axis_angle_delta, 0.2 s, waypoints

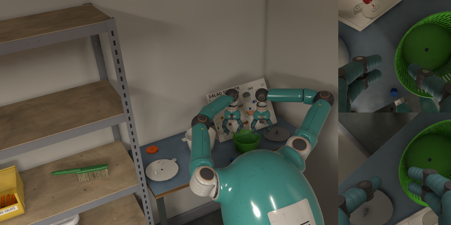R 450 -278 112, -1 0 -100, 54 84 -1, 36, tips 0 -27 146, 12 26 147, -12 26 147. L 539 -144 110, 0 0 -100, -55 -84 0, 36, tips 0 27 146, 12 -26 147, -12 -26 147. Base. Camera -915 632 1170, 84 -24 -48, -33 -94 -11

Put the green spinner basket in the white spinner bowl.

right position: 0.0 0.0 -0.6; gripper: 3.5; thumb: 0.0 0.0 0.1; index: 0.0 0.0 -0.1; middle: 0.0 0.0 -0.1
left position: 0.0 0.1 -0.6; gripper: 3.5; thumb: 0.0 0.0 0.0; index: 0.0 0.0 0.0; middle: 0.0 -0.1 -0.1
base: 0.0 0.0 0.0
